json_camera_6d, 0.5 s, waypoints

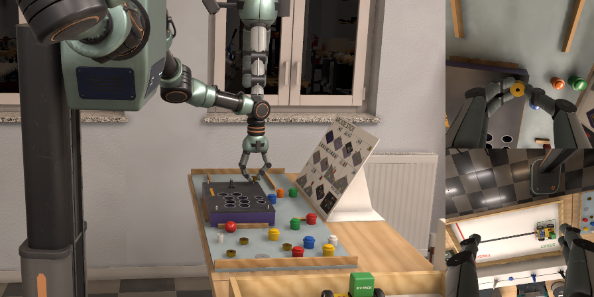R 50 -98 908, -3 97 23, 2 -23 97, 126, tips 0 -75 146, 12 74 147, -12 74 147. L 108 96 2039, -2 97 23, 98 -2 19, 12, tips 0 14 143, 12 -15 146, -12 -15 146. Base. Camera 649, 2 -97 -23
{"right": {"position": [0.050, -0.098, 0.908], "rotation": [-0.999, -0.030, 0.014, 0.021, -0.232, 0.973], "gripper": 0.126, "thumb": [0.000, -0.075, 0.146], "index": [0.012, 0.074, 0.147], "middle": [-0.012, 0.074, 0.147]}, "left": {"position": [0.108, 0.096, 2.039], "rotation": [-0.192, -0.234, 0.953, 0.981, -0.025, 0.192], "gripper": 0.012, "thumb": [0.000, 0.014, 0.143], "index": [0.012, -0.015, 0.146], "middle": [-0.012, -0.015, 0.146]}, "base": [0.000, 0.000, 0.000]}

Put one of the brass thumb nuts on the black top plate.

{"right": {"position": [0.050, -0.098, 0.908], "rotation": [-0.999, -0.030, 0.015, 0.021, -0.233, 0.972], "gripper": 0.126, "thumb": [0.000, -0.075, 0.146], "index": [0.012, 0.074, 0.147], "middle": [-0.012, 0.074, 0.147]}, "left": {"position": [0.108, 0.100, 2.039], "rotation": [0.427, -0.201, 0.881, 0.904, 0.120, -0.411], "gripper": 0.000, "thumb": [0.000, -0.014, 0.127], "index": [0.012, 0.010, 0.134], "middle": [-0.012, 0.012, 0.132]}, "base": [0.000, 0.000, 0.000]}
